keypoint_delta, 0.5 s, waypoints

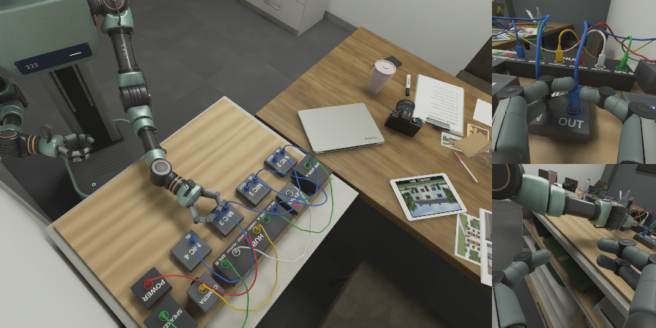R -451 915 620, 98 16 13, 17 -33 -93, 55, tips 0 -37 134, 12 35 135, -12 36 135. L -11 939 398, 83 12 -55, -55 -1 -83, 7, tips 0 15 129, 12 -7 130, -12 -12 130. Base. Camera 1006, 7 84 53, 100 -8 0

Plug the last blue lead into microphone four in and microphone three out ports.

R500500500500502504502499496t500501499i500500500m500500500 L503509506497500496490500483t500488493i500510495m500509495 B500500500
